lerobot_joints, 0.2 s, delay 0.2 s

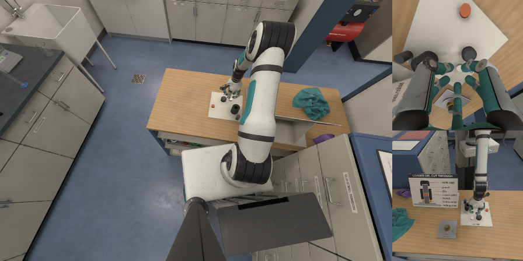R joints 17 52 93 0 35 19, 603 -164 104, 0 0 -100, 81 -59 0, 35, tips 0 -26 145, 24 -8 145, 15 20 145, -15 21 145, -24 -8 145. Torso joints 862. Base. Camera 2 177 934, 40 -6 -92, -15 -99 0
{"j1.pos": 16.8, "j2.pos": 51.9, "j3.pos": 93.2, "j4.pos": -0.3, "j5.pos": 34.6, "j6.pos": 19.2, "grip.pos": 22, "thumb_x.pos": 0.0, "thumb_y.pos": -26.1, "thumb_z.pos": 145.2, "index_x.pos": 23.7, "index_y.pos": -7.7, "index_z.pos": 145.2, "middle_x.pos": 14.7, "middle_y.pos": 19.6, "middle_z.pos": 145.1, "ring_x.pos": -15.2, "ring_y.pos": 20.6, "ring_z.pos": 145.0, "little_x.pos": -24.3, "little_y.pos": -7.7, "little_z.pos": 145.1, "t1.pos": 861.6, "forward.pos": 0.0, "left.pos": 0.0, "turn_left.pos": 0.0}

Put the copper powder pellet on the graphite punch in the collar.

{"j1.pos": 7.6, "j2.pos": 49.3, "j3.pos": 100.9, "j4.pos": 0.1, "j5.pos": 29.7, "j6.pos": 28.1, "grip.pos": 25, "thumb_x.pos": 0.0, "thumb_y.pos": -27.9, "thumb_z.pos": 146.8, "index_x.pos": 26.3, "index_y.pos": -8.9, "index_z.pos": 146.3, "middle_x.pos": 16.1, "middle_y.pos": 22.7, "middle_z.pos": 146.3, "ring_x.pos": -16.7, "ring_y.pos": 22.5, "ring_z.pos": 146.2, "little_x.pos": -26.1, "little_y.pos": -8.3, "little_z.pos": 146.2, "t1.pos": 861.6, "forward.pos": -0.1, "left.pos": 0.0, "turn_left.pos": 0.0}
